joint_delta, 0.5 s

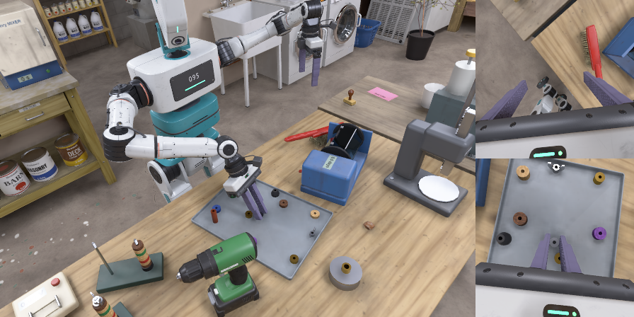R joints 96 35 -107 93 -106 60 56, 597 -153 23, 42 7 -91, 16 -99 0, 21. L joints 122 72 -93 102 106 -114 89, 387 399 230, 0 0 -100, 83 -56 0, 128. Torso joints 380. Base. Camera 1075 -649 832, -58 51 -64, 71 70 -9

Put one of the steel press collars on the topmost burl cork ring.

R556564526550544566503495 L500500500501500500501500 B500500500
